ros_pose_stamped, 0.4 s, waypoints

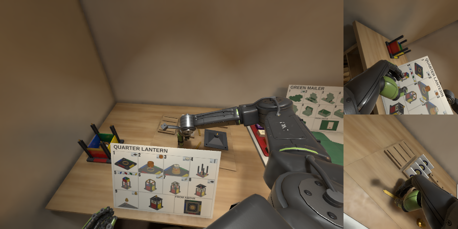R 456 -280 72, -24 12 -96, 86 -43 -27, 8, tips 15 34 124, 24 57 126, 6 57 125, -10 40 66, -22 39 59. L 272 99 151, 42 -90 8, -88 -39 26, 26, tips 15 -27 124, 21 -67 125, 4 -67 126, -12 -68 122, -27 -70 109. Base. Camera 95 -40 680, 67 -34 -66, -45 -89 0
right_pose: {position: {x: 0.4558, y: -0.2803, z: 0.0722}, orientation: {x: -0.842, y: -0.523, z: 0.069, w: 0.115}}
right_gripper: {position: 0.0076}
right_thumb: {thumb_x: 0.0153, thumb_y: 0.0344, thumb_z: 0.1245}
right_index: {index_x: 0.0236, index_y: 0.0570, index_z: 0.1258}
right_middle: {middle_x: 0.0062, middle_y: 0.0572, middle_z: 0.1254}
right_ring: {ring_x: -0.0100, ring_y: 0.0402, ring_z: 0.0657}
right_little: {little_x: -0.0217, little_y: 0.0386, little_z: 0.0591}
left_pose: {position: {x: 0.2717, y: 0.0985, z: 0.1514}, orientation: {x: 0.614, y: -0.286, z: 0.563, w: 0.474}}
left_gripper: {position: 0.0256}
left_thumb: {thumb_x: 0.0150, thumb_y: -0.0266, thumb_z: 0.1244}
left_index: {index_x: 0.0209, index_y: -0.0673, index_z: 0.1250}
left_middle: {middle_x: 0.0041, middle_y: -0.0670, middle_z: 0.1257}
left_ring: {ring_x: -0.0124, ring_y: -0.0681, ring_z: 0.1217}
left_little: {little_x: -0.0274, little_y: -0.0698, little_z: 0.1090}
base: {forward: 0.0000, left: 0.0000, turn_left: 0.000}

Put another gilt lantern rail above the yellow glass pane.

right_pose: {position: {x: 0.4553, y: -0.2825, z: 0.0598}, orientation: {x: -0.842, y: -0.523, z: 0.069, w: 0.115}}
right_gripper: {position: 0.0051}
right_thumb: {thumb_x: 0.0153, thumb_y: 0.0364, thumb_z: 0.1245}
right_index: {index_x: 0.0236, index_y: 0.0570, index_z: 0.1248}
right_middle: {middle_x: 0.0062, middle_y: 0.0562, middle_z: 0.1255}
right_ring: {ring_x: -0.0100, ring_y: 0.0402, ring_z: 0.0667}
right_little: {little_x: -0.0207, little_y: 0.0386, little_z: 0.0601}
left_pose: {position: {x: 0.2721, y: 0.0989, z: 0.1514}, orientation: {x: 0.613, y: -0.285, z: 0.563, w: 0.474}}
left_gripper: {position: 0.0255}
left_thumb: {thumb_x: 0.0152, thumb_y: -0.0265, thumb_z: 0.1244}
left_index: {index_x: 0.0209, index_y: -0.0672, index_z: 0.1255}
left_ring: {ring_x: -0.0125, ring_y: -0.0674, ring_z: 0.1217}
left_little: {little_x: -0.0274, little_y: -0.0697, little_z: 0.1089}
base: {forward: 0.0000, left: -0.0001, turn_left: 0.000}
